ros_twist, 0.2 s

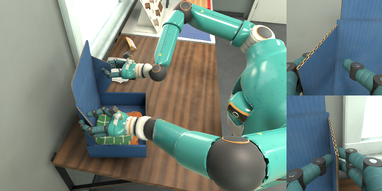R 679 -130 255, 96 -23 -17, -23 -97 1, 0, tips 0 -9 144, 12 7 146, -12 8 146. L 680 147 257, 96 -20 -17, -20 -98 0, 26, tips 0 22 146, 12 -21 147, -12 -21 147. Base. Camera 465 564 825, 5 -69 -72, -100 -8 1

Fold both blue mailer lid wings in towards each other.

right_twist: {linear: {x: 0.000, y: 0.000, z: 0.000}, angular: {x: 0.00, y: 0.00, z: 0.00}}
right_gripper: {position: 0.000}
right_thumb: {thumb_x: 0.000, thumb_y: 0.000, thumb_z: 0.000}
right_index: {index_x: 0.000, index_y: 0.000, index_z: 0.000}
right_middle: {middle_x: 0.000, middle_y: 0.000, middle_z: 0.000}
left_twist: {linear: {x: 0.021, y: 0.025, z: 0.000}, angular: {x: 0.00, y: 0.00, z: 0.12}}
left_gripper: {position: 0.025}
left_thumb: {thumb_x: 0.000, thumb_y: 0.000, thumb_z: 0.000}
left_index: {index_x: 0.000, index_y: -0.008, index_z: 0.000}
left_middle: {middle_x: 0.000, middle_y: 0.000, middle_z: 0.000}
cmd_vel: {linear: {x: 0.000, y: 0.000}, angular: {z: 0.00}}
